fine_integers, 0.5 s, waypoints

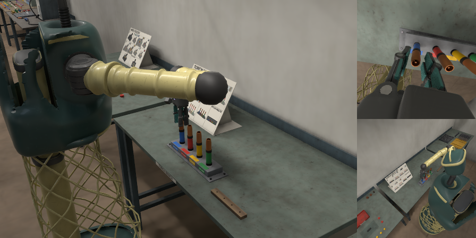R 493 -136 158, 1 0 -100, 1 -100 0, 38. Base. Camera -104 -1698 957, 32 85 -43, 93 -37 -5
49326,-13573,15789,-31408,-190,-95,3797,0,0,0

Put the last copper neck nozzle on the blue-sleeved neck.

49291,-13530,20584,-31460,-193,-34,5397,4,0,3
